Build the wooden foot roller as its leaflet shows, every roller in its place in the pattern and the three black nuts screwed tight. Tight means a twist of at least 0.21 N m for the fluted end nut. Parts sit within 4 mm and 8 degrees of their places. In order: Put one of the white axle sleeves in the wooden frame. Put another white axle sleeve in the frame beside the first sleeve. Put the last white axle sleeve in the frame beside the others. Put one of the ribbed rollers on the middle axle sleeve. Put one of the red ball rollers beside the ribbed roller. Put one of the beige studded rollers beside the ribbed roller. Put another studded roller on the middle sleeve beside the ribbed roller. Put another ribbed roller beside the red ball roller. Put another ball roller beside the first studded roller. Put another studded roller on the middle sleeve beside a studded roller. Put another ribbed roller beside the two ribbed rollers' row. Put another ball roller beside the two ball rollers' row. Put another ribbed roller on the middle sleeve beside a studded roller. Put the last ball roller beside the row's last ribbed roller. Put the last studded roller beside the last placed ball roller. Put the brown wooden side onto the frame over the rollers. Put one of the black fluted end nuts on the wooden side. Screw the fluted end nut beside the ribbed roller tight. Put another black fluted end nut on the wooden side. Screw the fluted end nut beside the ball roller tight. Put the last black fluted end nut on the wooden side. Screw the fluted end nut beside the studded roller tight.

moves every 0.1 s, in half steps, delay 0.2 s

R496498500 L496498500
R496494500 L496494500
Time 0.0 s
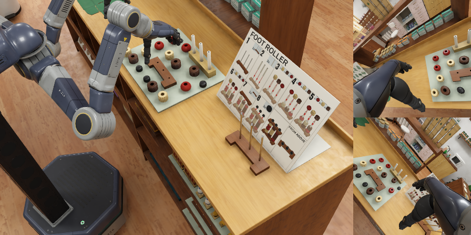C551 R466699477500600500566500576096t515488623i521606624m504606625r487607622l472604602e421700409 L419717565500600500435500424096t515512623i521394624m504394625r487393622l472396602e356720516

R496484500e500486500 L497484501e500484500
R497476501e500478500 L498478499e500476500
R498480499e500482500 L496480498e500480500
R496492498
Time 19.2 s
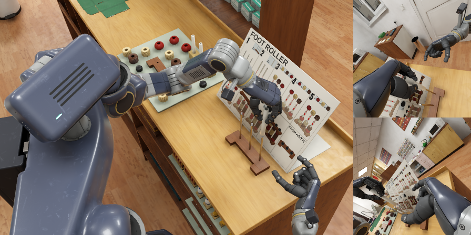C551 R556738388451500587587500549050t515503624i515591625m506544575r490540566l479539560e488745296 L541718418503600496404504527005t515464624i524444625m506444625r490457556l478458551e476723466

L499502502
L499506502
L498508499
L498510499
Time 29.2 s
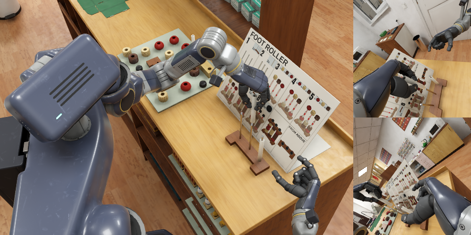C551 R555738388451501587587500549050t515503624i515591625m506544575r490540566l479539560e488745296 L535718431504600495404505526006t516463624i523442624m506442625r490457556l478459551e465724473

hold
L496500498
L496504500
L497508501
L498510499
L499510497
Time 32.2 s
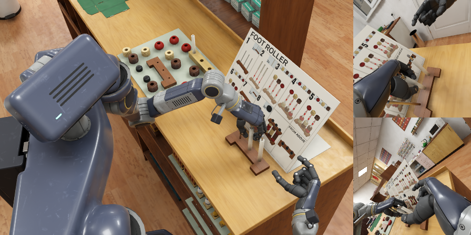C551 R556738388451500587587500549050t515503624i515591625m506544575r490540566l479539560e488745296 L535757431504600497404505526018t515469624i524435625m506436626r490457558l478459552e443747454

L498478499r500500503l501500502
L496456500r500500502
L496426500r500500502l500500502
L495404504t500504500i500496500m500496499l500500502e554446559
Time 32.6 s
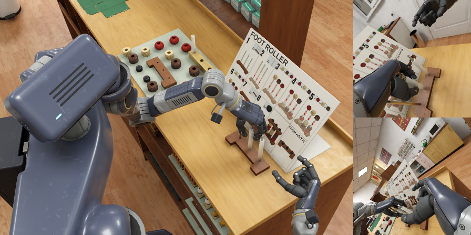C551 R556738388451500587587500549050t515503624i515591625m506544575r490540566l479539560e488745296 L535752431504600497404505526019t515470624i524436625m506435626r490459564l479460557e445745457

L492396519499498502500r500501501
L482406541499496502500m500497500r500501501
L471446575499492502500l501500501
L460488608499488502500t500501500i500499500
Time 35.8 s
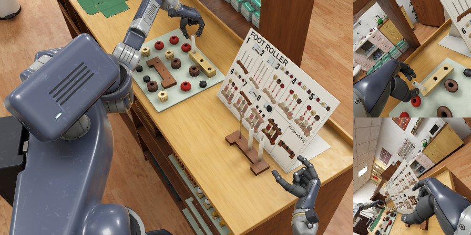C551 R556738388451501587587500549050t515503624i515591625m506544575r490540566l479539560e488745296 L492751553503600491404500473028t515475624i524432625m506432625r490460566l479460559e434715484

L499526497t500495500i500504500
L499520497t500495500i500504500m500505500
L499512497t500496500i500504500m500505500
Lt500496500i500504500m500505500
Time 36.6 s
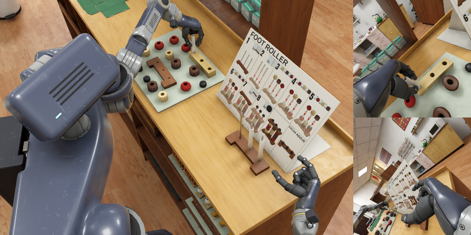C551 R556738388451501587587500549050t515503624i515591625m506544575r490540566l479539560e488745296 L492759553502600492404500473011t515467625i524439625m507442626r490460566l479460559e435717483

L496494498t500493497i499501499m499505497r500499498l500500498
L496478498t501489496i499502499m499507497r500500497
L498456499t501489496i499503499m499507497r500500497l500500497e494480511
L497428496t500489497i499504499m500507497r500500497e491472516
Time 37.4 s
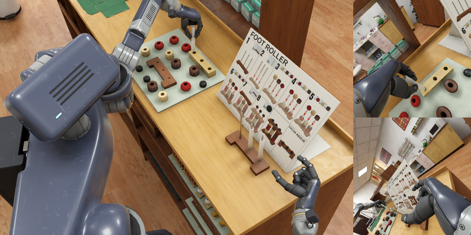C551 R555738388451501587587500549050t515503624i515591625m506544575r490540566l479539560e488745296 L493740549502600492403500476006t516464624i524443625m506443625r490460561l479460555e432713485

L534468387501516498500t499490497i499503499r500499497l500500498e490542476
L536476380500516500500t499489496i499504499m500507497l500499498
L536476380500516500500t499488496l500499498
L536476380499516497500r500499499
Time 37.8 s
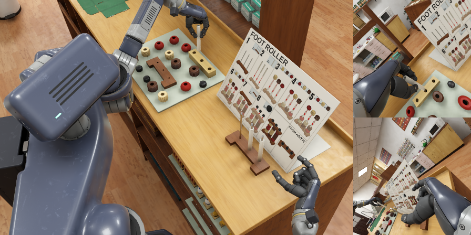C551 R556738388451500587587500549050t515503624i515591625m506544575r490540566l479539560e488745296 L500732526502600494401501487006t516464624i523443625m506443625r490459558l479459552e430721481

L536476380499518497500t499489496e510522485
L537476381501518498500i499504498r499499499e515514490
L537476381500516500500e523512492
L536476380498516499500e530510496
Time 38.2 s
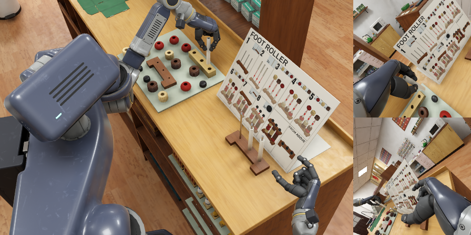C551 R556738388451501587587500549050t515503624i515591625m506544575r490540566l479539560e488745296 L509727501502600495400502499006t516464624i523443625m506443626r490458557l478458551e432726477

L536474380501516498500e533504498
L536474383501516498500e538498500
L536474383501516498500e546494503
L535476382501518498500e553490504
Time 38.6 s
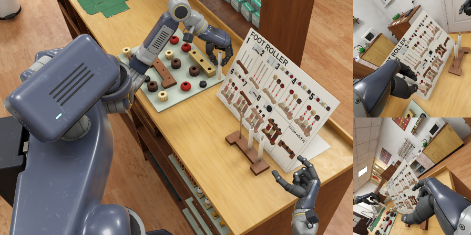C551 R556738388451501587587500549050t515503624i515591625m506544575r490540566l479539560e488744296 L516722479503600495400503509006t516464624i523443624m506443626r490458556l478458551e439727476

L534476384501516498500t498493498i500502499m500506497r500499499e557484504
L532478395501514498500e560480503
L526482410501512498500i500502500e555482500
L516498438498508499500
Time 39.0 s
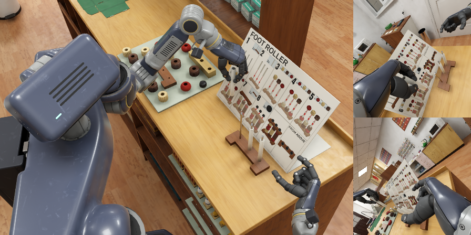C551 R556738388451500587587500549050t515503624i515591625m506544575r490540566l479539560e488745296 L525717452503600496403504523006t515464624i524443624m507443625r490457556l478458551e451724477

L507514465498506499500
hold
L499504497
L498500499t500491497
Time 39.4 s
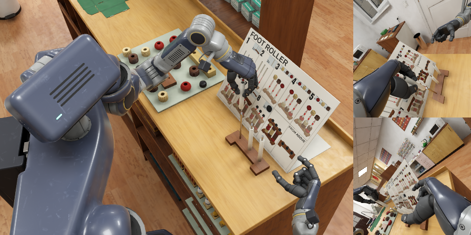C551 R556738388451500587587500549050t515503624i515591625m506544575r490540566l479539560e488745296 L528718443503600496404504527007t514464624i524443625m507443625r490457556l478458551e455724476

Li499502499m499507497
Lt501491497
L497502496
L497506494
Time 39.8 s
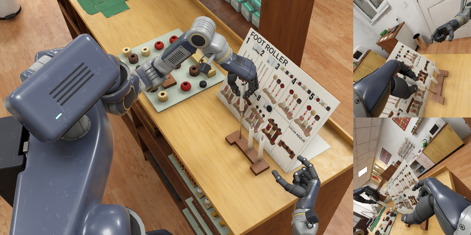C551 R556738388451500587587500549050t515503624i515591625m506544575r490540566l479539560e488745296 L528718443503600496404504527006t515464624i523443624m506443625r490457556l478458551e455725476

L497508494
L497508496t500493498m500506497
L497510496
L498510499
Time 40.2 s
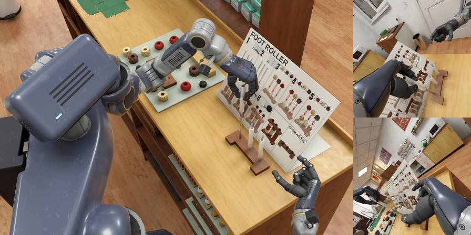C551 R556738388451500587587500549050t515503624i515591625m506544575r490540566l479539560e488745296 L528720442503600496404504527006t515464624i523443624m506443625r490457556l478458551e454726475

L498508504496500503500
L500508504492500502500
L500506504
L499500502497500501500
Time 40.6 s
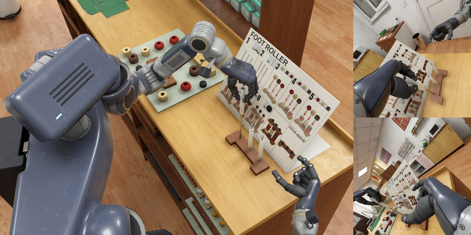C551 R556738388451500587587500549050t515503624i515591625m506544575r490540566l479539560e488745296 L528722442502600494404504527007t515464624i523443624m507443625r490457556l478458551e453728474

hold
hold
L499520497
L499542497
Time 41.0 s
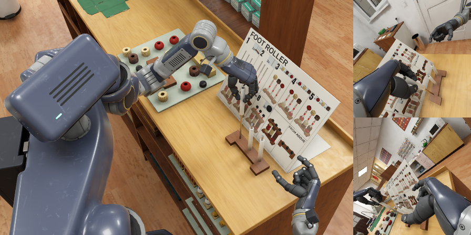C551 R556738388451500587587500549050t515503624i515591625m506544575r490540566l479539560e488745296 L528722443502600491404504527007t515464624i523443624m507443625r490457556l478458551e453728474

L496560498
L496574498e460544465
L496580498
L498580499
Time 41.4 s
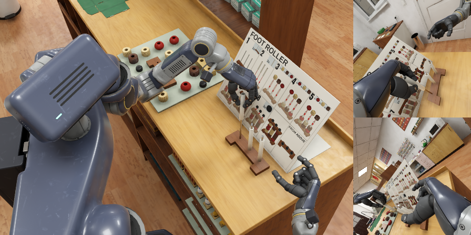C551 R556738388451500587587500549050t515503624i515591625m506544575r490540566l479539560e488745296 L528733442501600491404504527007t515464624i523443624m507443625r490457556l478458551e447736467

L498578499t500490497i500503499m499507497
L498570499t500493498i500502499m500505498
L498552499t500498500i500501500m500502500
L498534499t500501500i500499500m500499500
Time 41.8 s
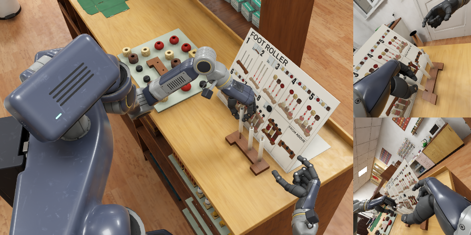C551 R556738388451500587587500549050t515503624i515591625m506544575r490540566l479539560e488745296 L528750442501600491404504527006t515464624i523443624m506443625r490457556l478458551e439745457

L498516499t500502500i500497500m500498500
Lt500503499i500496500m500497499
Lt500504499i500496500m500496499
Lt500503500i500498500m500495500r500500501l500500501
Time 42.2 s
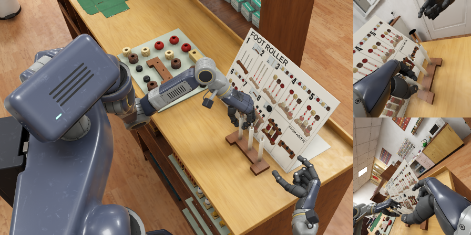C551 R556738388451500587587500549050t515503624i515591625m506544575r490540566l479539560e488745296 L528757442502600491404504527011t515467624i524441624m506441625r490457556l478458551e438747453

Li500498501r500500503l501502503
Lt500501501i500498501r500503505l501502505
L498496499r500502506l500501503
L498480499i500499500r500501503l500500502
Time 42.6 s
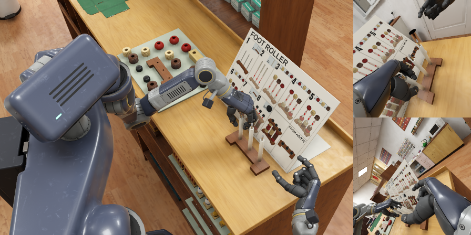C551 R556738388451500587587500549050t515503624i515591625m506544575r490540566l479539560e488745296 L528757442502600491404504527019t515470624i524437625m506436625r490458559l479460554e438747453

L496458500r500500502l500500502e514480533
L496430500i500499500r500500502e525466550
L496410503500498500500t500504500i500496500m500496500l500500502e538454560
L494402506500494500500t500512500i500488500m500488500r500500502e541450559
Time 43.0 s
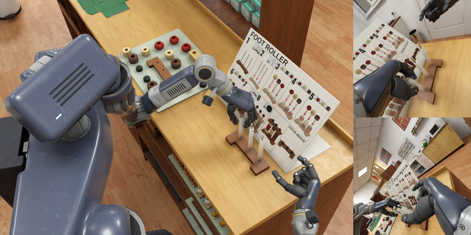C551 R556738388451500587587500549050t515503624i515591625m506544575r490540566l479539560e488745296 L528751443501600492404504527019t515470624i524436625m506436625r490460563l478460557e441743459

L490410515498486499500t500517500i500484500m500484500r500500502l500500502e532454549
L481448535494470499500t500513500r500500502
L472490555491454500500l501500501
L469512565489444499500i500498500l501501501
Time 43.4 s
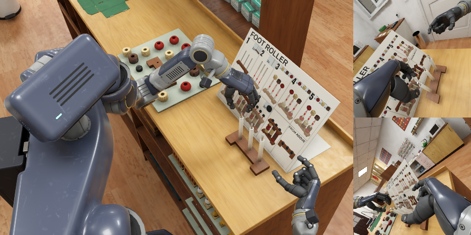C551 R556738388451500587587500549050t515503624i515591625m506544575r490540566l479539560e488745296 L526731447503599490401505515050t515485625i524421625m507420625r490460565l478460559e445735469

L469518565490444497500
L470520563490444497500
L469520561490444497500
L468520562492444498500
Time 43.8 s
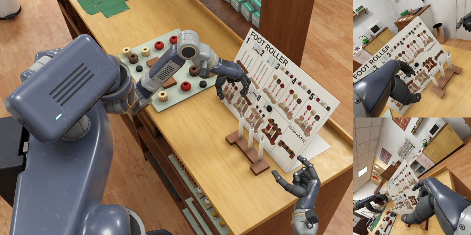C551 R555738388451501587587500549050t515503624i515591625m506544575r490540566l479539560e488745296 L521734459510598485403506478054t515488625i524419625m507419625r490460566l479461560e437743461

L468518562491444500500e481516469
L468518562489444499500e485512474
L470520563490446497500e489514474
L470520563493446496500
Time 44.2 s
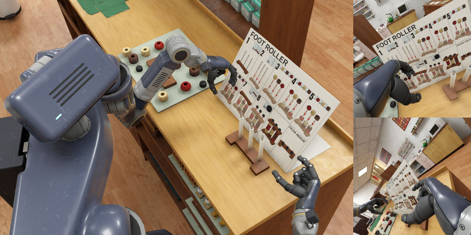C551 R556738388451500587587500549050t515503624i515591625m506544575r490540566l479539560e488745296 L514739475519597483424504435054t515488625i524419625m507419625r490460566l479461560e432747453

L469518561496444495500
L468518558497444494500
L467518560498444492500
L469518561500444491500
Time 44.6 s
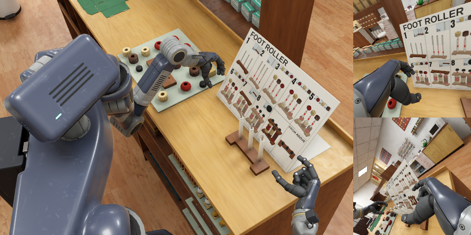C551 R556738388451500587587500549050t515503624i515591625m506544575r490540566l479539560e488745296 L508743487528595487453502412054t515488625i524419625m507419625r490460566l479461560e432751446

L470520559502444492500
L470520559503444490500e501504485
L471520557501444489500
L470518559501444489500
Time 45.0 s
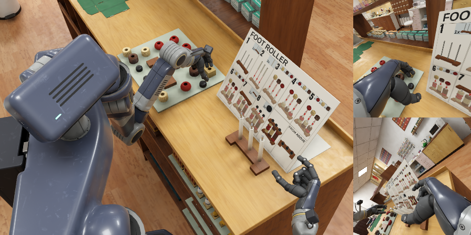C551 R556738388451500587587500549050t515503624i515591625m506544575r490540566l479539560e488745296 L501748503538593503499504400054t515488625i524419625m507419625r490460566l479461560e432753441

L470518559503444490500
L471518557503444490500
L471520557501444489500
L474524556501446489500e512490529
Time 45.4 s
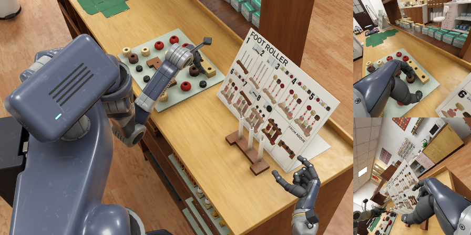C551 R556738388451500587587500549050t515503624i515591625m506544575r490540566l479539560e488745296 L496751515540590519536504407054t515488625i524419625m507419625r490460566l479461560e434752442

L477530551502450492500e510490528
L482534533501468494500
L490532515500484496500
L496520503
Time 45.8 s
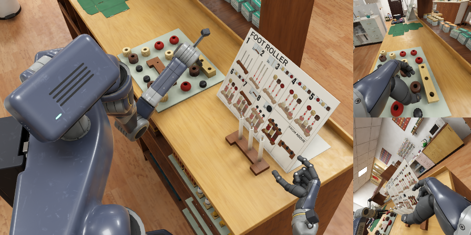C551 R556738388451501587587500549050t515503624i515591625m506544575r490540566l479539560e488745296 L490758528536587535569500428054t515488625i524419625m507419625r490460566l479461560e436751446

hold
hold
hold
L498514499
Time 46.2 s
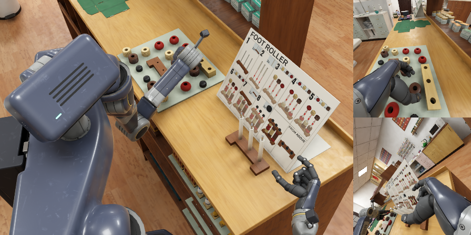C551 R556738388451500587587500549050t515503624i515591625m506544575r490540566l479539560e488745296 L490761528536586536571500429054t515488625i524419625m507419625r490460566l479461560e436751445

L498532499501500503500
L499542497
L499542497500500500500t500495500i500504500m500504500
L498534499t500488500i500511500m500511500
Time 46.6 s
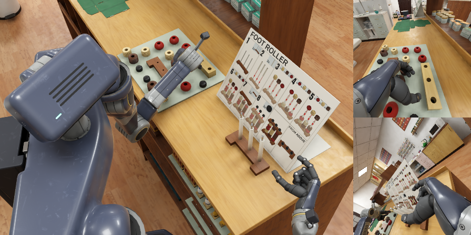C551 R556738388451500587587500549050t515503624i515591625m506544575r490540566l479539560e488745296 L490767528535587536571501429054t515488625i524419625m507419625r490460566l479461560e436752443

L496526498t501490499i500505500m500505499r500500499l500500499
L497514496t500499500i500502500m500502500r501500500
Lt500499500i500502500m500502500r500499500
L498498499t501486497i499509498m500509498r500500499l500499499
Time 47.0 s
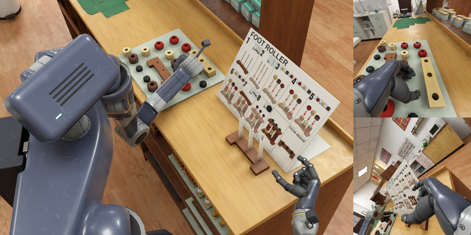C551 R556738388451500587587500549050t515503624i515591625m506544575r490540566l479539560e488745296 L490773528535587536571500429038t515478624i524426625m507426625r490460566l479461559e436753440

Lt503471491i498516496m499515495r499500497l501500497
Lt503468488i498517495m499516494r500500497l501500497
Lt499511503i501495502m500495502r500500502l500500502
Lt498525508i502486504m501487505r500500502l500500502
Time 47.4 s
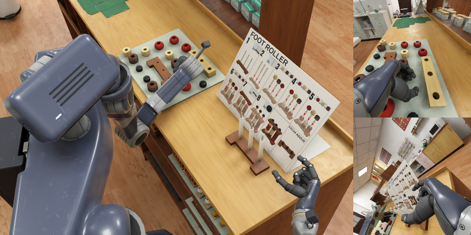C551 R556738388451500587587500549050t515503624i515591625m506544575r490540566l479539560e488745296 L490773528535587536571501429000t517454617i522441622m506440621r490460563l479461557e436753440

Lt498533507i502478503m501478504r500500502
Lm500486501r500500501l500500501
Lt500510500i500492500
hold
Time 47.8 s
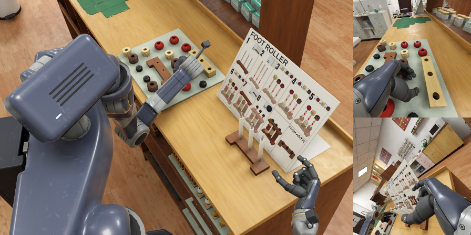C551 R556738388451500587587500549050t515503624i515591625m506544575r490540566l479539560e488745296 L490773528535587536571501429043t515481625i524423626m507423625r490460566l479461559e436753440

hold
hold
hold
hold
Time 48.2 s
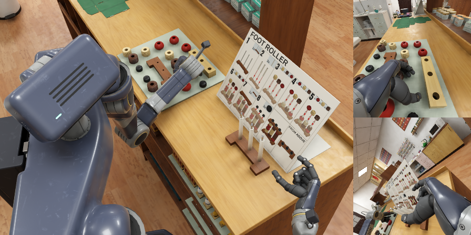C551 R556738388451500587587500549050t515503624i515591625m506544575r490540566l479539560e488745296 L490773528535587536571501429054t515487625i524419626m506419625r490460566l478461560e436753440

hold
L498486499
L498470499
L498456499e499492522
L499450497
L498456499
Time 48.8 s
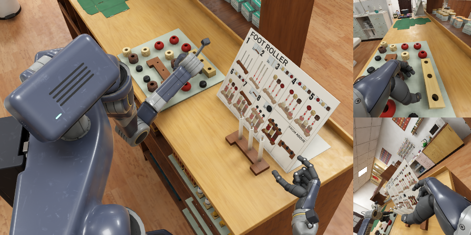C551 R556738388451500587587500549050t515503624i515591625m506544575r490540566l479539560e488745296 L490768529535587536571501429054t515487625i524419626m506419625r490460566l478461560e436752442

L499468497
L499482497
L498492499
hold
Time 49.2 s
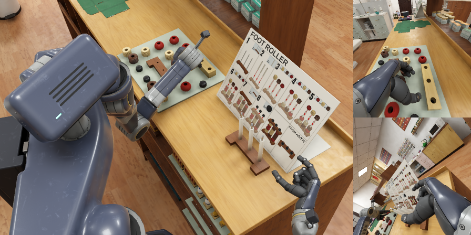C551 R556738388451500587587500549050t515503624i515591625m506544575r490540566l479539560e488745296 L490761528535587536571501429054t515487625i524419626m506419625r490460566l478461560e437751446

hold
L482494499500498500500t500497500i500503500m500504500
L462490498500494500500t500493499m500503499r500500499l500500499
L440490497501492498500t500497500i500503500m500503500r499500500l501500500
L427494497501490498500t500493499i500504499m500503499r500500499l501500499
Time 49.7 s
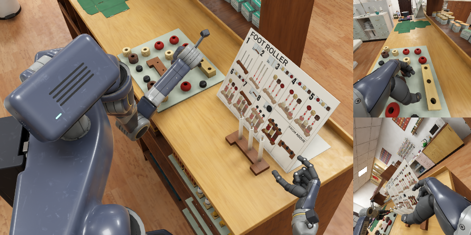C551 R556738388451500587587500549050t515503624i515591625m506544575r490540566l479539560e488745296 L486760529534587536572501431049t515485624i524421626m506421625r490460566l478461559e436751444

L437500498500490500500t500502501i500501500m500500501r500500501l500500501
L458504498500494500500t500502500
L480504498
L494502499
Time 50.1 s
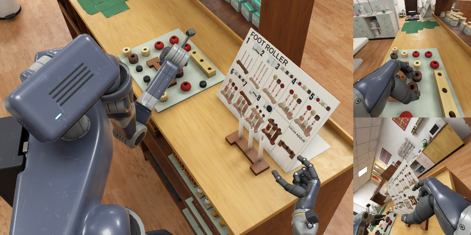C551 R555738388451500587587500549050t515503624i515591625m506544575r490540566l479539560e488745296 L475759528533586538576500435044t515482624i524423625m506423625r490460566l479461559e434754438

Lr500500499
hold
L498500499
L498516499500498500500
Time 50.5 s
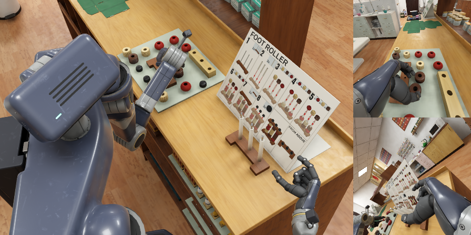C551 R556738388451500587587500549050t515503624i515591625m506544575r490540566l479539560e488745296 L473760528532586539576500436047t515484624i524423626m506422626r490460566l478461560e433754437

L501532498
L501542498e494504485
L498540499t500496500i500505500m500505500
L496536498498500499500t500495500m500506500
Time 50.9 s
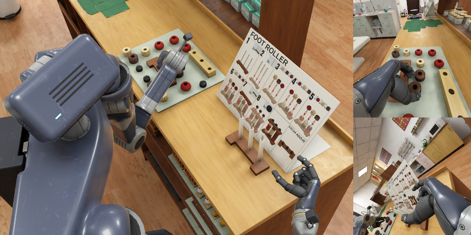C551 R556738388451500587587500549050t515503624i515591625m506544575r490540566l479539560e488745296 L474768528532587539577500436047t515484624i524423626m506422626r490460566l478461560e433754435

L499528497i500506500m500506500
L499514497500500500500t500496500i500504500m500504500
L499504497t500495499i499503499m500503499l501500499
Lt501482496i499509498m500509497r500500498l501500497
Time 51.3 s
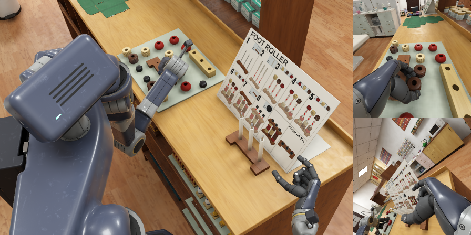C551 R555738388451500587587500549050t515503624i515591625m506544575r490540566l479539560e488745296 L473772528532587538577500436038t515481624i524428626m506428626r490460566l478461560e433755432

Lt502472492i498514496m500514495r500500497
Lr500500497l501500497
Li498515497r500500497l501500497
L498496499t501476494i498513497r500500497
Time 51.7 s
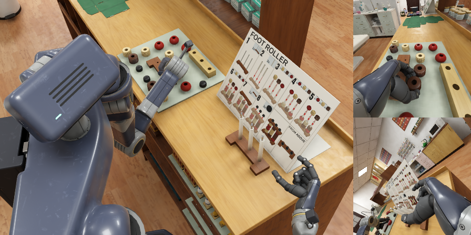C551 R556738388451500587587500549050t515503624i515591625m506544575r490540566l479539560e488745296 L474772528532587538577500436034t516478624i524429625m507429625r490460563l479461557e433755432

L498478499t501478494m499512496r500500497l500500498
L501456498500504500500t501480496i499511498m499510497r500500497l500500498
L508438486502518501500t502483496i499509498m500509497l500500498
L518432471502532501500t501485497i499508498m500508498r500499498l500499498
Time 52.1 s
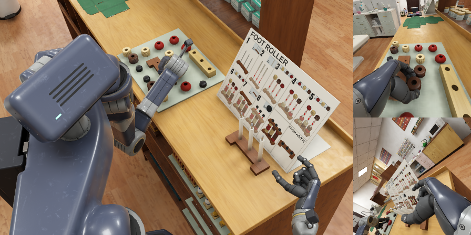C551 R556738388451500587587500549050t515503624i515591625m506544575r490540566l479539560e488745296 L474766528533587537575500434035t515479624i524429626m506429625r490460559l479461554e433755434

L526446457501546498500t501487497i499507498m500507498
L532466449501556498500r500499498l500499499
L536476447500560500500i499507499r499499499l500499499
L539478446500560500500t501484497i499508499m500508498
